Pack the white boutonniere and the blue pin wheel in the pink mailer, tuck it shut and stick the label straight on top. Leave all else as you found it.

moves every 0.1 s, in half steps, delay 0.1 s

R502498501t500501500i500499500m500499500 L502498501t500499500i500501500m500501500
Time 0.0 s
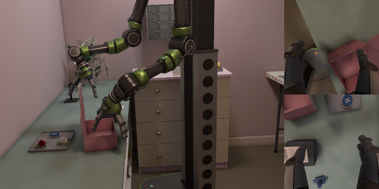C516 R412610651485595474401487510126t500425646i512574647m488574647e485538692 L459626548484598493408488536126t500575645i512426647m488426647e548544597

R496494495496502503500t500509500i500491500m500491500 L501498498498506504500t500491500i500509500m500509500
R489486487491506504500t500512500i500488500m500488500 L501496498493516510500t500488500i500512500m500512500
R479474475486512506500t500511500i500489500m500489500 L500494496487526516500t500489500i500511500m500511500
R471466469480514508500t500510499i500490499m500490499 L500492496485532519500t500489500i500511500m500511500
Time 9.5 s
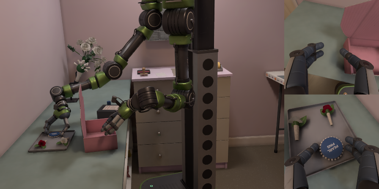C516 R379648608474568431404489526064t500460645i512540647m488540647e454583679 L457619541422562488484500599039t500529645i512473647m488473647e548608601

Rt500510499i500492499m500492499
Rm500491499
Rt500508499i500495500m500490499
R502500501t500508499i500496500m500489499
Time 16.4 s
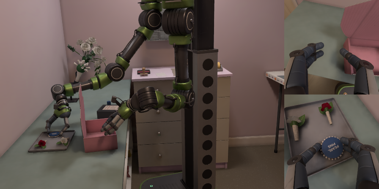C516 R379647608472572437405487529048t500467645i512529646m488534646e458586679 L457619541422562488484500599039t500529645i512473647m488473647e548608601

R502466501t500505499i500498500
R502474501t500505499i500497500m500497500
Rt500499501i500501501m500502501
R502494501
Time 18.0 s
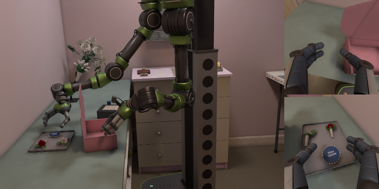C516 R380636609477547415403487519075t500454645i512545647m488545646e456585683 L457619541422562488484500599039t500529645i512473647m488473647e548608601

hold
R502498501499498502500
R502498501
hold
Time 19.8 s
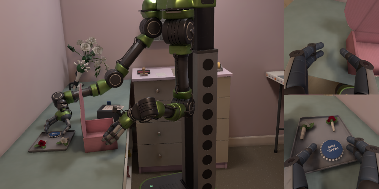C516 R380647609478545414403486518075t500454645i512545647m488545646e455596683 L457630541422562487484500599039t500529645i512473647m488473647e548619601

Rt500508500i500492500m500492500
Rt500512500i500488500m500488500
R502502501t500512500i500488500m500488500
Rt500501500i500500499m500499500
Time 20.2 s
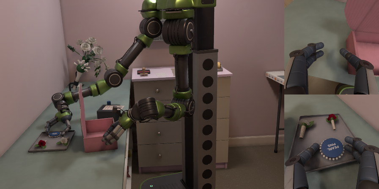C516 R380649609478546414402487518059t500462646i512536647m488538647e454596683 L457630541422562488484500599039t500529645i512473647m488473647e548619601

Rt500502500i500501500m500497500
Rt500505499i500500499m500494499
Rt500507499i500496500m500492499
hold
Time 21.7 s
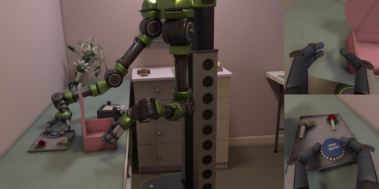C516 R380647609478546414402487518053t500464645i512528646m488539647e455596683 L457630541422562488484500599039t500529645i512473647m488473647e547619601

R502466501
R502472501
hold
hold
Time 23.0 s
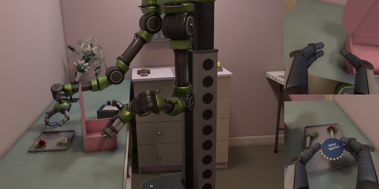C516 R380633609478546414402487518053t500464645i512528646m488539647e457589684 L457621541422562487484500599039t500529645i512473647m488473647e547611601

Re496472498
hold
hold
hold
R514496516500504500500
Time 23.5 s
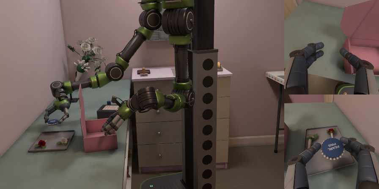C516 R380631609478546414402487518053t500464645i512528646m488539647e456586683 L457619541422562488484500599039t500529645i512473647m488473647e548608601

R527494535502508501500
R546494563503512499500
R560490582504516500500
R574490591505520498500
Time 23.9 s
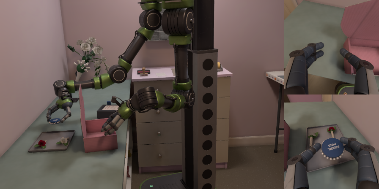C516 R384631615474547416403487522053t500464645i512528646m488539647e467595689 L457619541422562488484500599039t500529645i512473647m488473647e548608601

R584490590505522498500
R591488585506524497500
R597488577508522498500
R604486564509522496500
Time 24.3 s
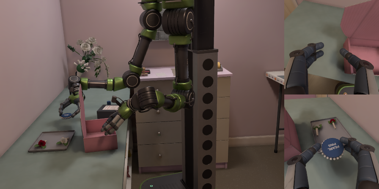C516 R397629630464551421407487534053t500464645i512528646m488539647e489605696 L457619541422562488484500599039t500529645i512473647m488473647e547608601

R610486554510522494500
R616484533514524491500
R619482511514524491500
R612480476514522491500
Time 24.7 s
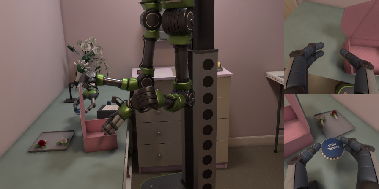C516 R415627638456557431412487545053t500464645i512528646m488539647e511608700 L457619541422562488484500599039t500529645i512473647m488473647e547608601

R601482447512520490500
R581484416511518492500
R565488399509516491500
R549492388508514493500
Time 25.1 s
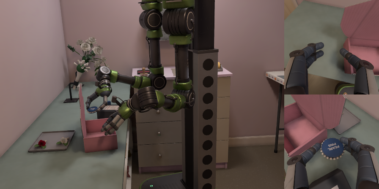C516 R430625631452564440417488554053t500464645i512528646m488539647e521608702 L457619541422562487484500599039t500529645i512473647m488473647e547608601

R538494382506514494500
R532498381505514496500
R528502379503514495500
R528504379506512494500
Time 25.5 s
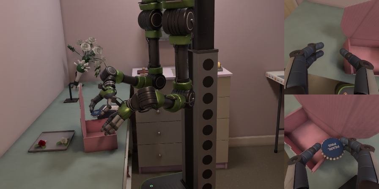C516 R437625612449568447421488560053t500464645i512528646m488539647e517608702 L457619541422562487484500599039t500529645i512473647m488473647e547608601

R528506379506512494500
R528506379506512494500
R528506384504512493500
R525504402503510495500
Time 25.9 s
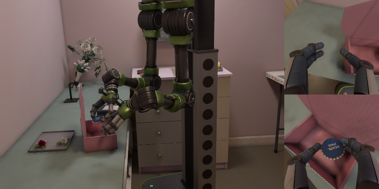C516 R441626590448572455426489567053t500464645i512528646m488539647e508608691 L457619541422562487484500599039t500529645i512473647m488473647e547608601

R519502426503508495500
R511502458
R505500482
hold
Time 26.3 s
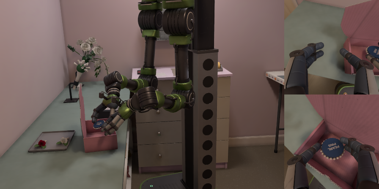C516 R444627578448574458429489570053t500464645i512528646m488539647e505607684 L457619541422562488484500599039t500529645i512473647m488473647e547608601

hold
L501498503
hold
R500508500
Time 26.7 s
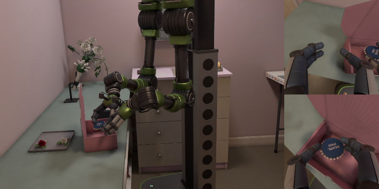C516 R444627578448574458429490570053t500464645i512528646m488539647e505607684 L457619541422562488484500599039t500529645i512473647m488473647e547608601

R495524497
R492542494
R489556492
R487562491
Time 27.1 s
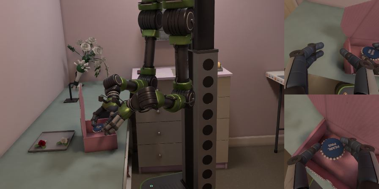C516 R443633576448574458429490570053t500464645i512528646m488539647e505607684 L457619541422562488484500599039t500529645i512473647m488473647e547608601

R485566490
R487562491
R490558493
R494546494
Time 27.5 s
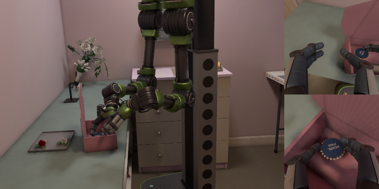C516 R441643575448574458429490570053t500464645i512528646m488539647e504606683 L457619541422562488484500599039t500529645i512473647m488473647e547608601

R496534498
R500520500t500504500m500493499
Rt500500501m500499500
Rt500498500i500502500m500502500
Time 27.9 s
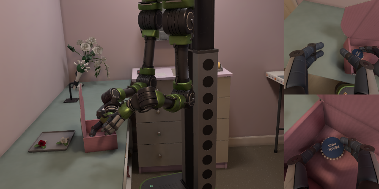C516 R440648574448574458429490570053t500464646i512528646m488539647e503606682 L457619541422562488484500599039t500529645i512473647m488473647e547608601

Rt500498500i500503500m500503500
Rt500497499i500505500m500504500
Rt500493500i500513501m500508500
Ri500513501m500505500
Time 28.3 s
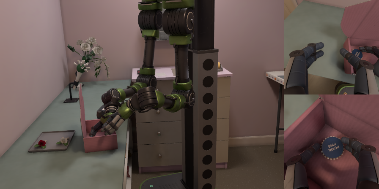C516 R440648574448574458429490570062t500460645i512534646m488544647e503606683 L457619541422562488484500599039t500529645i512473647m488473647e547608601

Rt500495500i500510500m500500499
hold
Rm500498500
hold
hold
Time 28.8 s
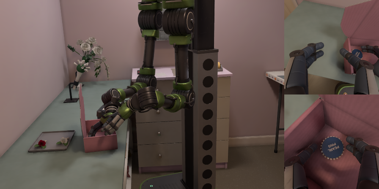C516 R440648574448574458429490570072t500455646i512544646m488544647e503606683 L457619541422562488484500599039t500529645i512473647m488473647e547608601

R503480506494506503500
R506458514490512506500
R510432537486512509500
R512416563485508510500
R508418591489500512500
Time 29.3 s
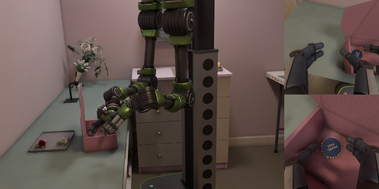C516 R441643576444571457433491573072t500455646i512544646m488544647e506607686 L457619541422562488484500599039t500529645i512473647m488473647e547608601

R505428609492492511500t500504500i500496500m500496500
R499444622496486512500t500512500i500488500m500488500
R492458630498484512500t500512500i500488500
R484472632498482512500t500512500i500488500m500488500
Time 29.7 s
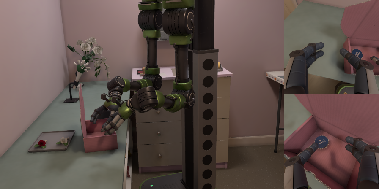C516 R441629595441565451430490571059t500462646i512537646m488538647e516608702 L457619541422562488484500599039t500529645i512473647m488473647e547608601

R477482633498480512500t500512500i500488500m500488500
R466492632500476513500t500508500i500492500m500491500
R456500629500474513500t500504499i500497500m500496499
R439510619500470513500t500503500i500498500m500497500
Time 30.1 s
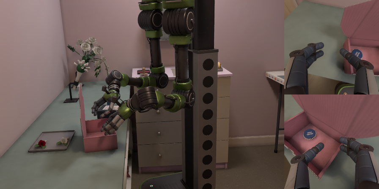C516 R438626614443561445424487564036t500473646i512526646m488526647e524608707 L457619541422562488484500599039t500529645i512473647m488473647e547608601

R420518607500468513500t500502500m500498500
R399524582500466513500t500505499i500497499m500496499
R383526558500464513500t500501500i500499500m500499500
R373526525501464512500t500503499i500497499m500497499
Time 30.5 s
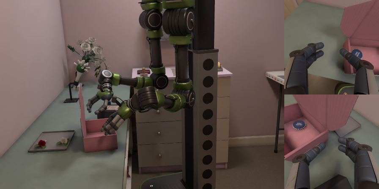C516 R424629633450555433414480547029t500477645i512523646m488523646e516608701 L457619541422562488484500599039t500529645i512473647m488473647e547608601

R370522497503464511500t500500501i500498501m500498501
R377518464504466509500t500502500i500499500m500499500
R389514436505466507500t500503500i500498500m500498500
R415512409507468504500t500499500i500499500m500499500
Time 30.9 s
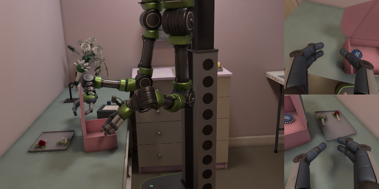C516 R403633631462553424408474528026t500479645i512522646m488521647e489605695 L456619541422562487484500599039t500529645i512473647m488473647e547608601

R440508391511472501500t500499500m500500501
R471504376513478498500m500501500
R496500371515482497500
R517500371514486496500
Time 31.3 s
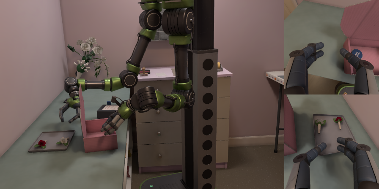C516 R394635616473556422405473513026t500478645i512521646m488521647e475599688 L456619541422562487484500599039t500529645i512473647m488473647e548608601

R526498380514490496500
R525500402511494497500
R521498432
R513500464
